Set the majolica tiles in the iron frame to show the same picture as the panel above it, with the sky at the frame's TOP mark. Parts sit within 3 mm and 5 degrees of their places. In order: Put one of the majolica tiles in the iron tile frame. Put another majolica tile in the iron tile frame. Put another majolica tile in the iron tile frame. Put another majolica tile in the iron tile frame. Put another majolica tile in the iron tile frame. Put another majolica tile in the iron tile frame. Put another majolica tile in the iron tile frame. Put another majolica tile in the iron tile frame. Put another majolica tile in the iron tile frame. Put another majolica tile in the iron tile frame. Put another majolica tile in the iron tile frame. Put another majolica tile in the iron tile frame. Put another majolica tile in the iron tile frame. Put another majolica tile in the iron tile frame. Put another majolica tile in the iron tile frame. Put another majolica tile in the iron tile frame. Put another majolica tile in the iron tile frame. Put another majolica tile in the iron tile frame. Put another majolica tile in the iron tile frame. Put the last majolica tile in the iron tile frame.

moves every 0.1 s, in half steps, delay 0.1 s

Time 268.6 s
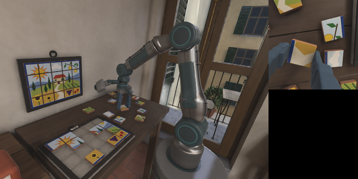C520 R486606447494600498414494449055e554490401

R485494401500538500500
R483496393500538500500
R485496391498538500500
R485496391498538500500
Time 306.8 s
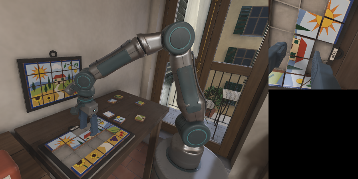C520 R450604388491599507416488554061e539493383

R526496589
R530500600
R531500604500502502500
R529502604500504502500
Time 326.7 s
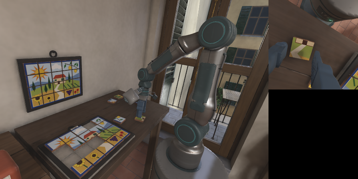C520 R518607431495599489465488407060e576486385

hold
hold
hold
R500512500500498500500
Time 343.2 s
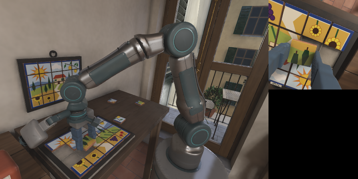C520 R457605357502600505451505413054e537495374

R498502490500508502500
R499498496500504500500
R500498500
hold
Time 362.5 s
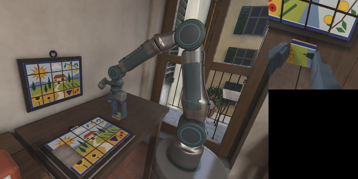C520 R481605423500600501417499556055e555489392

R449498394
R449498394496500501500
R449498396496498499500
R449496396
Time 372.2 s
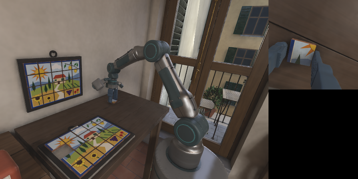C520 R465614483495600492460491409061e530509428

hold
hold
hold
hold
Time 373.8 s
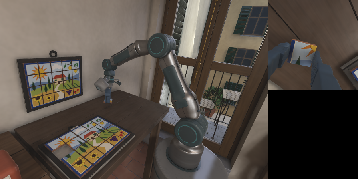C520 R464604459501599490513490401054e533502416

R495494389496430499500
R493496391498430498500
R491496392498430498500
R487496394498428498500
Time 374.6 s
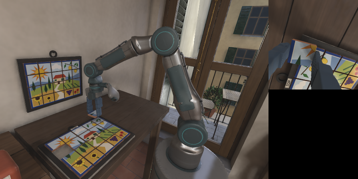C520 R459604416512599495590487459054e533497397

R481496402500430498500
R479496402500430498500
R476494401500430498500
R474494401500430498500
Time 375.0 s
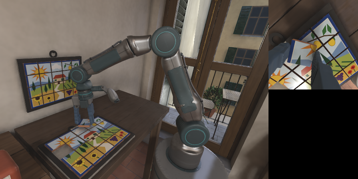C520 R455603395515599502598484509054e530497388

R473496401498430498500
R471498406498430500500
R471498412500430500500
R473500424500434500500
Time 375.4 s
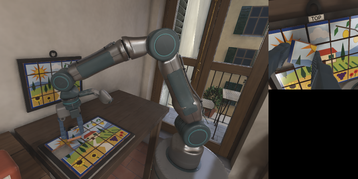C520 R449603375514599509582483555054e526500379

R476500438500444500500
R483502456500458500500
R490502471500474502500
R497504484498486502500
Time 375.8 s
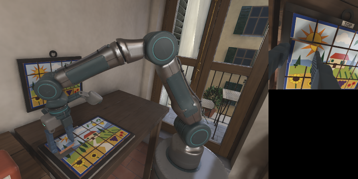C520 R444604363511598515556482581054e523502372

R499502494
hold
R502498500500500500500
hold
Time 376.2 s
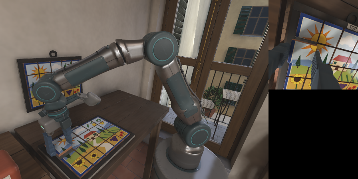C520 R443604362509598515553483583054e522503371

hold
R502496502
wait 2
R505496503
R505496505
hold
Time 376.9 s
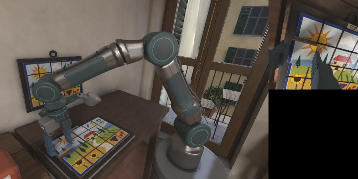C520 R443604362509598515553482583054e522503371

hold
hold
R502508502
R502518502
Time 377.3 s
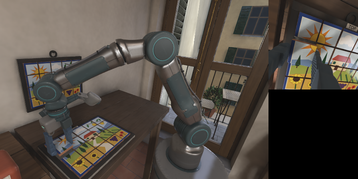C520 R443604362509598515553482583054e522503371

R502520502
R502512502
R502506500
R502504500
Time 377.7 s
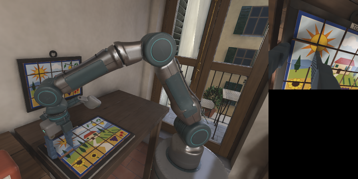C520 R443608363509598515553482583054e521504371

hold
hold
hold
R502496500500500500510
R502498500500500500506
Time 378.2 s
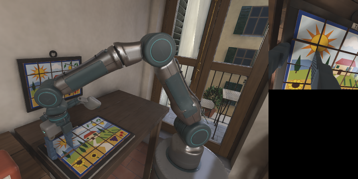C520 R443609363509598515553482583054e521504371

hold
hold
hold
hold
R502496502
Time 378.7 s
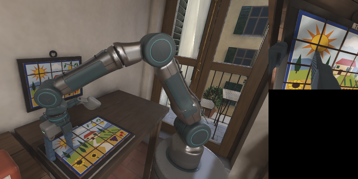C520 R443609362509598515553482583061e520504371

R505494503
hold
hold
R502498502
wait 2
R504474501
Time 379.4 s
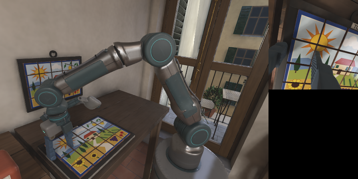C520 R443609363509598515553482583061e521504371

R505452503500500500530
R513444504498500502500
R522454506494500503500
R538452507494500503500
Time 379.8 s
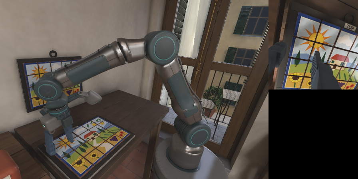C520 R444602363509599515553483583068e524502372

R551442508494500503500
R565432512494500503500
R574426514493500504500
R578422515493500504500
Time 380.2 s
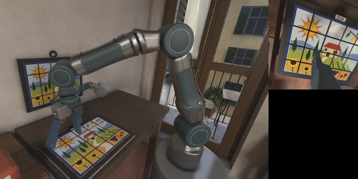C520 R453591365506599511553488584090e537494375

R580422513494500503500
R578426513494500503500
R572434512494500503500
R562446512494500501500
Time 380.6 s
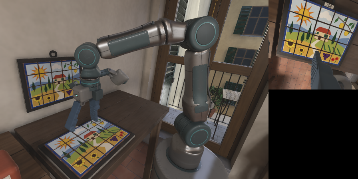C520 R469576368503600506553494584090e558488380

R549460509494500501500
R534478506494500501500
R521490504494500503500
R511498504
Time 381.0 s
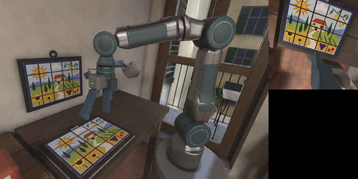C520 R479568369501600502553498585090e571486382

R506498501
hold
hold
hold
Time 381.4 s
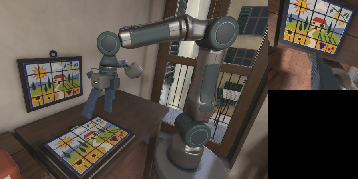C520 R480568370500600500553500585090e572486383

hold
hold
hold
hold
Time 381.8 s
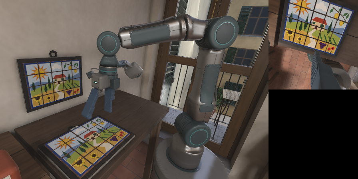C520 R480568370500600500553500585090e572486383

hold
hold
hold
hold
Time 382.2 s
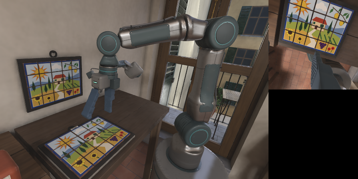C520 R480568370500600500553500585090e572486383

done
